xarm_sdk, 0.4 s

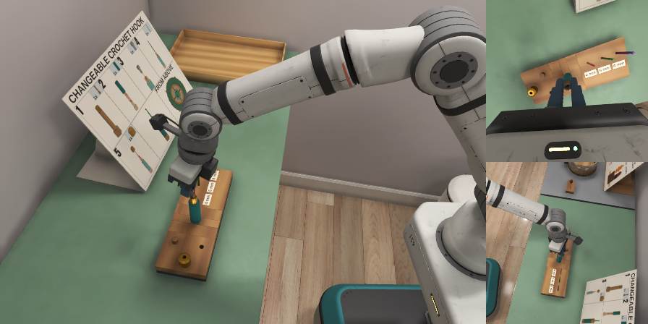R 696 -77 944, 16 -8 -98, -42 -91 1, 12. Camera 620 448 1590, -5 -68 -73, -100 1 5
arm.set_servo_cartesian([696.5, -77.5, 943.7, 179.6, -10.5, -24.6])
arm.set_gripper_position(94)

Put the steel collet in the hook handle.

arm.set_servo_cartesian([692.1, -76.1, 943.0, 179.7, -20.4, -24.7])
arm.set_gripper_position(3)
